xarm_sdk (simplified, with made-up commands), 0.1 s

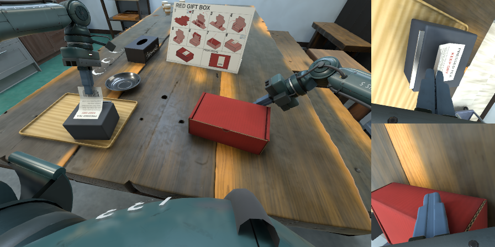R 590 -77 54, 2 64 -77, -1 -77 -64, 0. L 405 452 129, -43 -13 -89, -85 -27 45, 0. Base. Head 18 47. Camera 105 25 417, 65 22 -73, 31 -95 0
right.set_servo_cartesian([589.7, -76.5, 53.7, -140.1, -0.4, -1.4])
right.set_gripper_position(0)
left.set_servo_cartesian([405.0, 451.8, 128.7, 153.1, 0.1, -72.7])
left.set_gripper_position(1)
base.move(0.0, 0.0, 0.0)
head.move(18.3, 46.7)

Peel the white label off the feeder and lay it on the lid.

right.set_servo_cartesian([589.9, -76.4, 53.5, -140.1, -0.4, -1.4])
left.set_servo_cartesian([391.9, 448.6, 150.9, 155.6, 0.1, -72.7])
left.set_gripper_position(0)
base.move(-0.1, -0.1, 0.0)
